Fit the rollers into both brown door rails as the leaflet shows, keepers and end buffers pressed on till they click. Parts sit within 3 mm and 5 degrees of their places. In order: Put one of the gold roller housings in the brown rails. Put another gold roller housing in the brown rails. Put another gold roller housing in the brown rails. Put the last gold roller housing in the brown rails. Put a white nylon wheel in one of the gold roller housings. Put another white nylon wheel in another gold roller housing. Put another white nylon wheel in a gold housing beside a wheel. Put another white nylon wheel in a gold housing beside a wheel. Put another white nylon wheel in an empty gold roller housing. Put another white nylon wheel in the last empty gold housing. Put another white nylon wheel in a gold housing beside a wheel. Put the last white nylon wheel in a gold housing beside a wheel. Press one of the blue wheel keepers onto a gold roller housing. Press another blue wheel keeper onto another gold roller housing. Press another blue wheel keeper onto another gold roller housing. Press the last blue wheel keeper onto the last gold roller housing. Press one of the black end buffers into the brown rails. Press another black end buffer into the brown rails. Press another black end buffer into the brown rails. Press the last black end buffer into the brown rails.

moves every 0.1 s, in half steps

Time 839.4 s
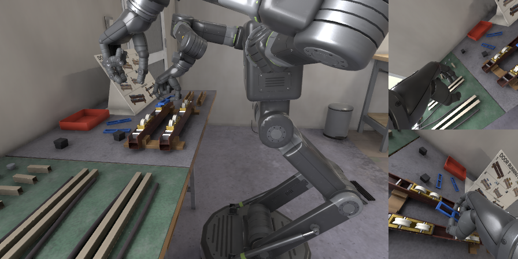C523 R476559458500600501406500534010t518529607i518564608m506544565r490542557l478542552e489495526 L466522382500600500595500467034t515477624i524429625m506429625r490460566l478461560e550498332

R532512397498470500500e495536417
R526516417498476500500e497546435
R518520444498484502500e501538452
R509526475e500534474
R505522493e497530492
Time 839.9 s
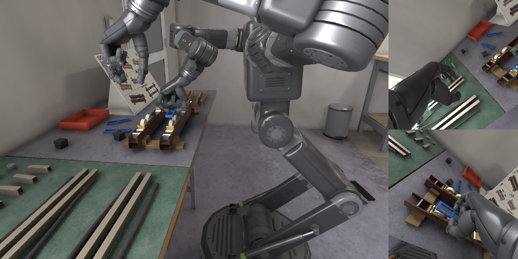C523 R482564440500600501401500517010t518529607i518564608m506544565r490542557l478542552e488504512 L466522382500600501595500467034t515477624i524429625m506429625r490460566l478461560e549498332

R500512502e498522498
hold
R500498502
hold
R502500502500498500500
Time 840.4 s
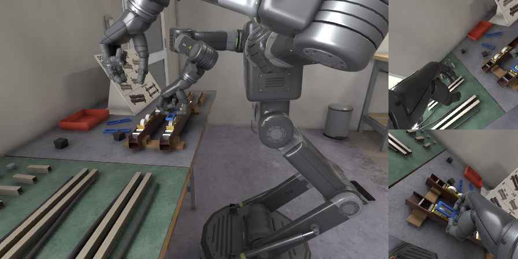C523 R482566440500600500401500517010t518529607i518564608m506544565r490542557l478542552e488507512 L466522382500600501595500467034t515477624i524429625m506429625r490460566l478461560e549499332

hold
hold
hold
R500502502498500498500
R500508502497498495500
R500512502e497520508
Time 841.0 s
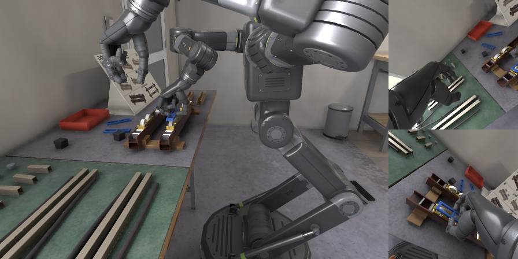C523 R482566440501600500401501516010t518529607i518564608m506544565r490542557l478542552e488508513 L466522382500600501595500467034t515477624i524429625m506429625r490460566l478461560e549499332

R500514502498498498500e497526504
R500514502e500530498
R500514502e500528500
R502512502e500520498
R502512502
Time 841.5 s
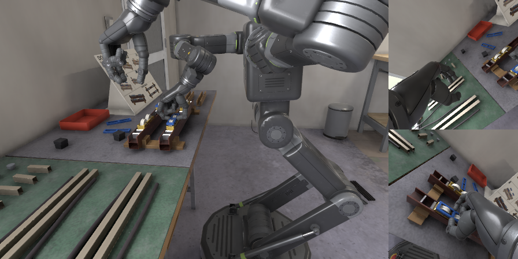C523 R482570440502600499401502515010t518529607i518564608m506544565r490542557l478542552e487514514 L466522382500600500595500467034t515477624i524429625m506429625r490460566l478461560e549499332

R500508502
R500508502
hold
hold
R500500502
